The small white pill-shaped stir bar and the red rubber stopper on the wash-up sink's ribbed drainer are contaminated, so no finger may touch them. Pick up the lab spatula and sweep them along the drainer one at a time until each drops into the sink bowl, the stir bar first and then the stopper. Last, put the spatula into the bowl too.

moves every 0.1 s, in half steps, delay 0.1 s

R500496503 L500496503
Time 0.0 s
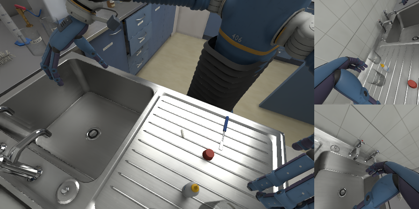C553 R448577332500600500416500445116t515473639i523611642m506611642r489611637e465556466 L560566263500600500584500555116t515527639i523389642m506389642r490388637e680581257

R501496516 L503500509500502500500t500497501i500504500m500504500r500504500
R502496534 L504506516500508500500t500494502i500507500m500507500r500507500
R499496559 L509516530499516499500t500491502i500510500m500510500r500510500
R499496582 L515526544499522499500t500490501i500510500m500511500r500510500
R500496595 L517536558500530497500t500491503i500511500m500511500r500511500
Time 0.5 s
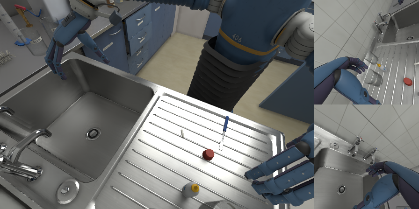C553 R448576341500600500416500445116t515473639i523611642m506611642r489612637e464556472 L561569266501600500588500548106t515519641i523398642m506398642r490397637e682582258

R500496598 L520546567500536497500t500491501i500511500m500511500r500511500
R498498596 L521550571501538499500t500489500i500511500m500510500r500511500
R498498596 L521552571503540497500t500488500i500510500m500510500r500510500
R498498596 L521554571501540496500t499496499i500510500m500511500r500510500
R498498596 L523556573500540497500t499497500i500511500m500511500r500511500
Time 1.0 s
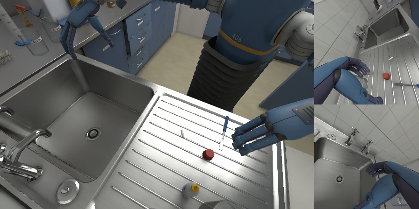C553 R448576366500600500416500445116t515473639i523611642m506611642r489612637e463558496 L566582284503600499599497516072t515503643i523415642m506415642r490415637e694583260

R498496596 L523558573501540499500t500496498i500511500m500511500r500511500
R500494595 L523560573503540497500t501493499i500511500m500511500r500511500
R500496595 L521562571501540496500t500494501i500511500m500511500r500511500
R498498596 L521564571501540496500t500493501i500505500m500505500r500505500
R498498596 L520560567500536497500t500491501i500505500m500505500r500505500
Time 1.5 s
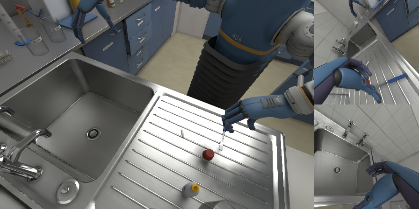C553 R447576391500600500416500445116t515473639i523611642m506611642r489612637e466560520 L572599303505600498598495479050t515498643i523433642m506433642r490432637e702584263

R498498596 L519550560500532497500t500489501i500504500m500504500r500504500
R499498585 L515538547501524499500t500488501
R499498565 L509526533501516499500t500499500i500501500m500501500
R501496538 L505512517501510499500t500492501i499505499m500503499
Lt500499500i501500500m501500500
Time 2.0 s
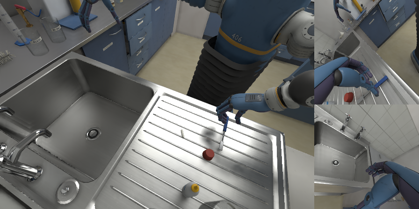C553 R447577410500600500416500445116t515473639i523611642m506611642r489612637e473562541 L576610314506600497591493458032t515485645i523437642m506437642r490437637e704587264

Lt500496500i500499500m500499500
Li500499500m500499500
Lt500489500i499506498m500503499
Lt500499500i500499500m500500501
R501496504 Lt500498500i500499500m500501500
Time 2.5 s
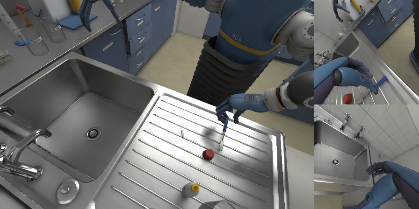C553 R447577412500600500416500445116t515473639i523611642m506611642r489612637e474562543 L576611315506600497590493456022t515477645i522441641m506439641r490437637e703588264

R501494504 L503494503t500504499i501496501m500498500
R503494503 Lt500502500m500499500
Lt500501500
hold
hold
L501506501
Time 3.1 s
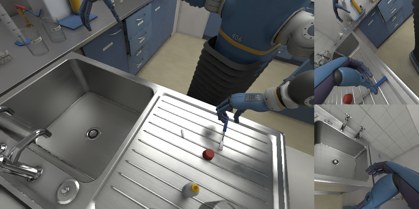C553 R447576412500600500416500445116t515473639i523611642m506611642r489612637e474562543 L576611315506600497590493456027t515480645i523438642m506437642r490437637e703587264

L501518501
L500530500
L500536500e506502503
L501530501
L501520501
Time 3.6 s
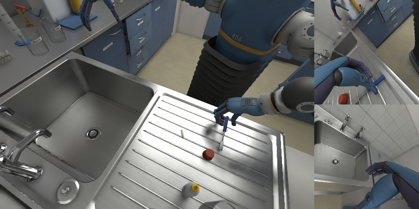C553 R447576412500600500416500445116t515473639i523611642m506611642r489612637e474562543 L576617315507600497590493456027t515480645i523438642m506437642r490437637e705588265

L501512501
L500506500
hold
L501500501
Lt500498500i499500501m500501500r500502500
Lt500495500i500503501m500505500r500505500
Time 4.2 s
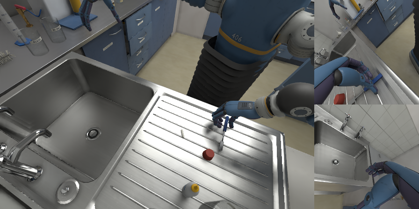C553 R447576413500600500416500445116t515473639i523611642m506611642r489612637e474562543 L576620315506600497590493456027t515480645i523438641m506438642r490437637e706588265

Li500504501
Lt500495500i500504500m500505500r500505500
Lt500496500i500505500m500505500r500505500
Lt500496499i500505500m500505500r500505500
Lt500496499m500505500r500505500
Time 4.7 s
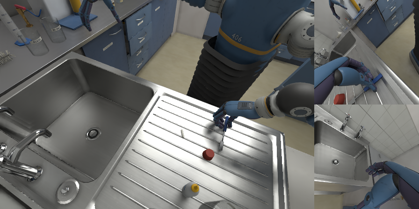C553 R447576413500600500416500445116t515473639i523611642m506611642r489612637e474562543 L576620315506600497590493456015t515474644i523443642m506445642r490444637e706588265

L501500501t500495499i500504500m500505500r500505500
Lt500501500i500504500m499500500r500505500
Lt500496500i500501500m500501499
Lt500492500i499501499m500502499
hold
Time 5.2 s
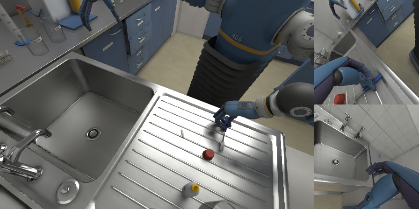C553 R447576413500600500416500445116t515473639i523611642m506611642r489612637e474562543 L576620315506600497590493456008t515472644i523448642m506448642r490451638e706588265

hold
L501484501r500502499
L501468501
L501470513
L502482525
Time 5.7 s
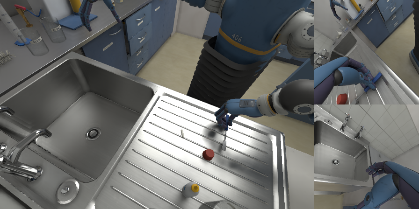C553 R447576412500600500416500445116t515473639i523611642m506611642r489612637e474562543 L576617315506600497590493456007t515470644i523447642m506448642r490452637e705588265

L502496531t500495499i500503499m500502499
L502504528500498500500t500495499i500504499m500503499
L501510518t500502499i501498501m500500501r500500501
L501508507t500499500i500501502m500503501r500501501
L503504503t500499500i500503501m500504501
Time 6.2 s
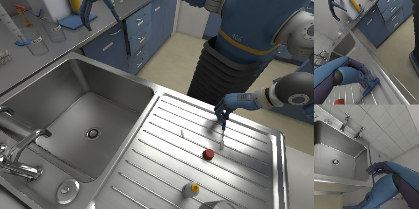C553 R447576412500600500416500445116t515473639i523611642m506611642r489612637e474562543 L576617321506600497590493457000t515463643i523450641m506451641r490453637e702590264

Lm500504500
L501498501t501497500i500502499m500501499r500502500
Lt501492499i499502498m500502498r500503500
Lt501491499i499503498m500502498r500500499
Lt501490499m500503499
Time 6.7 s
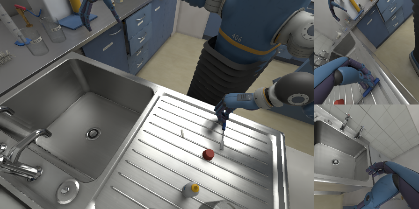C553 R447576412500600500416500445116t515473639i523611642m506611642r489612637e474562543 L576617321507600497590493457000t514462643i523452642m506453642r490456638e702590264

L501498501t501493499m500503499r500502500
hold
L501494501
L500492497500498500500t501494500r500500499
L497494483500488500500t501500501i500499500m500498499r500494500
L496496473499482501500t500510502i500492501m500492500r500487500
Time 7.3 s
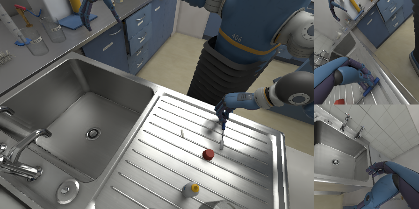C553 R447576412500600500416500445116t515473639i523611642m506611642r489612637e474562543 L576617321507600497590493458000t515461643i523452642m506453643r490458637e702590264

L497496480499488501500t500516501i501488501r500483500
Li500490500m500490500r500487500
hold
hold
hold
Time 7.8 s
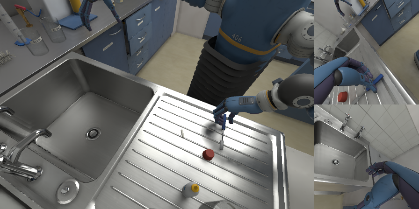C553 R447576412500600500416500445116t515473639i523611642m506611642r489612637e474562543 L575617317506600497593493465022t515477644i523440642m506441642r490439637e704589264

hold
L501506501
L500516503
L500518503
L501514501
L501508501
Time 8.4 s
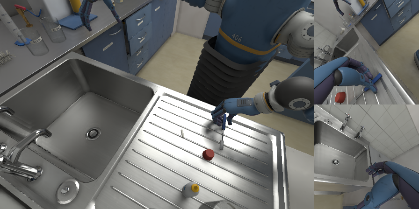C553 R447576412500600500416500445116t515473639i523611642m506611642r489612637e474562543 L575619317506600497593493465023t515477644i523439642m506440642r490439637e704589265

L503506503
hold
Lt500498500m500501500r500502500
L503504500t500495500i500502501m500504501r500505500
hold
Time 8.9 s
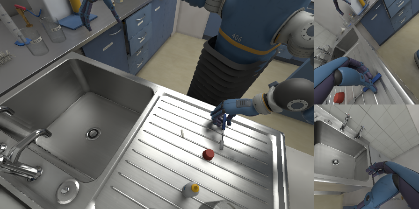C553 R447576413500600500416500445116t515473639i523611642m506611642r489612637e474562543 L575621317506600497594494465022t514478644i523440641m506441641r490440637e705589265

Lt500495500m500504500r500505500
Lt500495500i500503501m500505500r500505500
Lm500505500r500505500
Lt501495500i501503501m500505500r500505500
Lt501500500i501503501m500499500r500505500
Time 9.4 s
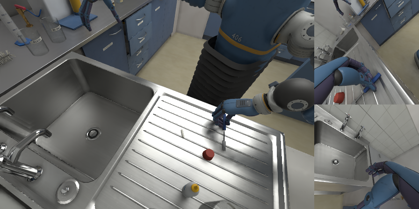C553 R447576413500600500416500445116t515473639i523611642m506611642r489612637e474562543 L575620317506600497594494465012t514473644i522445642m506448642r490448637e705589265

Li500503501r500505500
Lt500497500i500499500m500501499r500502500
Lt500488500i499503499m499505499
Lt501480499i499507497m499507498
Lt502478499i498508497r500502499
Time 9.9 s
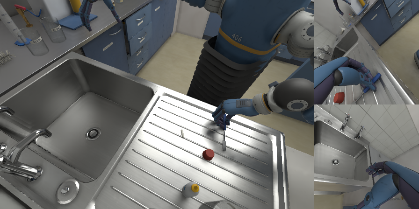C553 R447576413500600500416500445116t515473639i523611642m506611642r489612637e474562543 L575621317506600497593494465009t514472644i523447641m506449642r490452638e705589265

Lt502478498i499508497m500506497r500503498
hold
Li499508497m500507497
Lr500502499
hold
L501498501
L501490501
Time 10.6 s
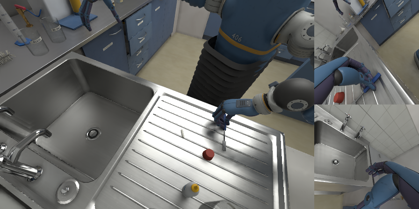C553 R447576413500600500416500445116t515473639i523611642m506611642r489612637e474562543 L575621317506600497593493465007t514471644i523448641m506449642r489453637e704589265

L499476501503498500500
L494464503504496501500
L487456504510492504500
L479454504515488507500
L470456504522482509500
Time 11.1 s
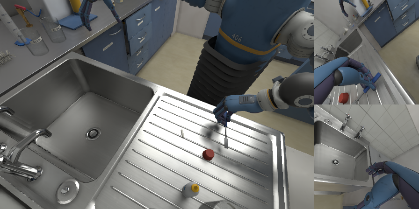C553 R447576412500600500416500445116t515473639i523611642m506611642r489612637e474562543 L573613318504600503595497469007t515470644i523447641m506449642r489452637e703589264

L465460504527478510500
L462464501530476510500
L462464498530478510500
L463466497528478512500
L465468495528476512500
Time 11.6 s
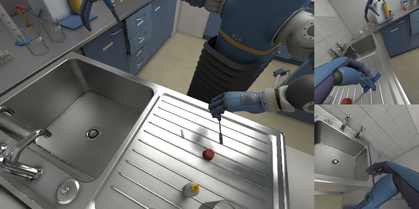C553 R447576412500600500416500445116t515473639i523611642m506611642r489612637e474562543 L562603319493596527599511489007t515470644i523447641m506449642r489452637e700591264

L466470494529476513500
L468472492529476513500
L468476490530476510500
L469476488530476510500
L471476487529476513500
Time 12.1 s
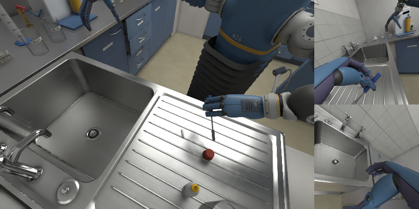C553 R447576413500600500416500445116t515473639i523611642m506611642r489612637e474562543 L552596318475584549597520515007t515470644i523447641m506449642r489452637e701593265

L473478487529476513500
L475482485528478512500e507504504
L476482484528478512500
L478482483528476512500
L479486484530476510500
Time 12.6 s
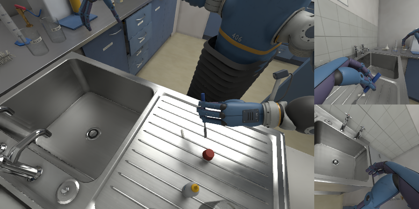C553 R447576412500600500416500445116t515473639i523611642m506611642r489612637e474562543 L544590314455565561589523541007t515470644i523447641m506449642r489452637e704594266

L480488483531476512500
L483492483528478512500
L490494490515486507500
L496494499506494503500
hold
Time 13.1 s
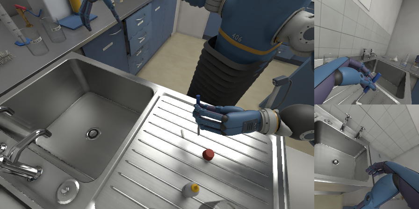C553 R447576412500600500416500445116t515473639i523611642m506611642r489612637e474562543 L539588310440547565579519559007t515470644i523447641m506449642r489453637e706598267

L501498501
hold
Lt501480498i498509496m500508496r500501500e499486496
Le502468493
Le503462492
Le502464493
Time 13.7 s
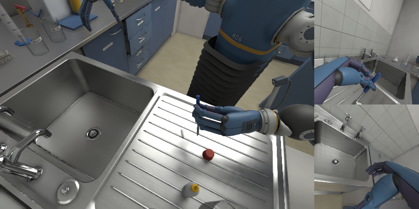C553 R447576412500600500416500445116t515473639i523611642m506611642r489612637e474562543 L538588310440547564578519560007t514470644i522447641m506449642r489452637e706594267

Le500470494
Le499472496
Le499476496
Le499478496
Le499478496
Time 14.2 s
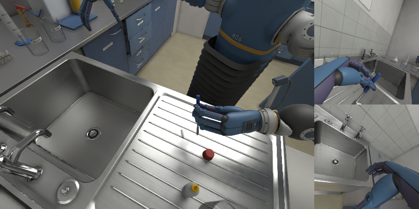C553 R447576412500600500416500445116t515473639i523611642m506611642r489612637e474562543 L538588310440547564578519560007t514470644i522448641m506449642r489452637e708585265

Le494484497
Le494484497
Le494482497
hold
Le497486497
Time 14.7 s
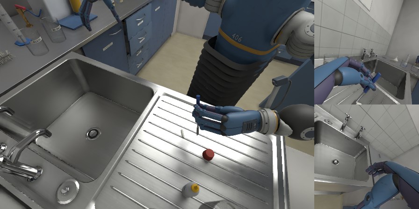C553 R447576412500600500416500445116t515473639i523611642m506611642r489612637e474562543 L538588310440547564578519560007t514470644i522448641m506449642r489452637e708579265

hold
Le494482497
hold
Le497484497
hold
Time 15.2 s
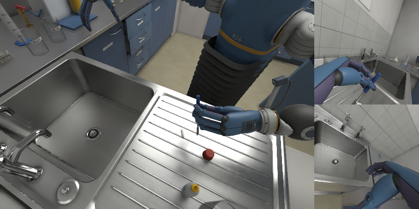C553 R447576412500600500416500445116t515473639i523611642m506611642r489612637e474562543 L538587310440547564578519560007t514470644i522447641m506449642r489452637e709575265

Le497486497
hold
Le494484497
hold
Le497486497
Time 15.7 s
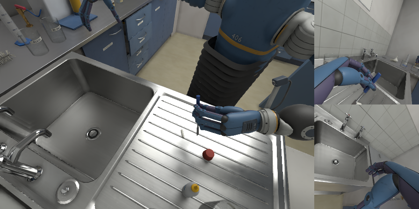C553 R447576412500600500416500445116t515473639i523611642m506611642r489612637e474562543 L538588310440547564578519560007t514470644i522447641m506449642r489452637e709571264

hold
Le494488497
hold
Le494486497
hold
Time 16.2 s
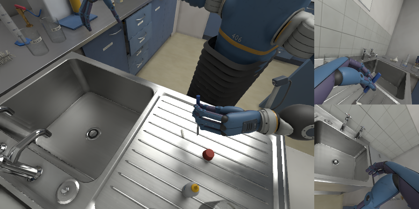C553 R447576412500600500416500445116t515473639i523611642m506611642r489612637e474562543 L538587310439547564578519560007t514470644i522447641m506449642r489452637e709568264

Le492484497
hold
Le492486497
hold
Re497502494 Le493482498
